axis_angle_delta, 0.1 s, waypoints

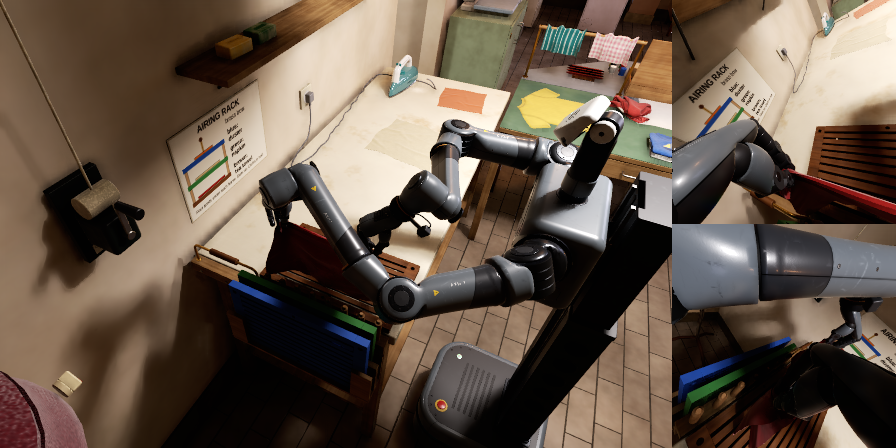R 432 259 1102, 0 0 -100, 91 42 0, 0, tips 16 39 124, 24 52 125, 6 50 126, -13 47 121. L 692 268 1101, -1 0 -100, -71 70 1, 0, tips 16 -38 124, 24 -50 125, 6 -49 125, -13 -48 121. Base. Camera 169 935 1885, 35 -64 -69, -88 -48 0

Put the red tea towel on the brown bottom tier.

right position: -0.3 0.0 -1.3; rotation: 0.85 -0.07 0.52 0.5; thumb: 0.5 3.1 -1.5; index: -0.1 -2.1 -1.0; middle: 0.0 -1.1 -0.6; ring: -0.1 0.1 0.0
left position: 0.2 -0.2 -1.2; rotation: -0.14 -0.96 0.26 0.3; thumb: 0.5 -3.2 -1.5; index: -0.2 1.8 -0.9; middle: 0.0 1.1 -0.6; ring: 0.0 -0.1 0.0
